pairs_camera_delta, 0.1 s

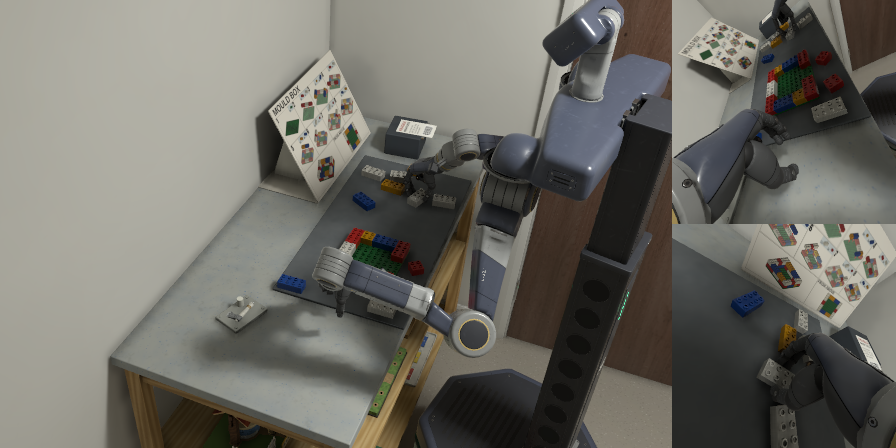R 235 -85 2124, -4 79 62, -75 -43 50, 32, tips 15 24 124, 23 71 125, 6 70 125, -10 40 66, -21 40 59. L 11 180 1699, -3 79 62, -7 61 -79, 40, tips 15 -20 124, 24 -74 126, 6 -74 125, -10 -41 66, -21 -39 59. Base. Camera 1269, 3 -79 -62

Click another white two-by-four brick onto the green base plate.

R: position x=+0 y=+2 z=+1 grip=-18 thumb thumb_x=+0 thumb_y=+4 thumb_z=+0 index index_x=+0 index_y=-5 index_z=+0 middle middle_x=+0 middle_y=-5 middle_z=+0 ring ring_x=+0 ring_y=+1 ring_z=+0 little little_x=+0 little_y=+0 little_z=+0 | L: position x=+0 y=+0 z=+0 grip=+1 thumb thumb_x=+0 thumb_y=+1 thumb_z=+1 index index_x=+0 index_y=+1 index_z=+0 middle middle_x=+0 middle_y=+0 middle_z=+0 ring ring_x=+0 ring_y=+0 ring_z=-1 little little_x=+0 little_y=+0 little_z=+0 | base forward=+0 left=+0 turn_left=+0.0
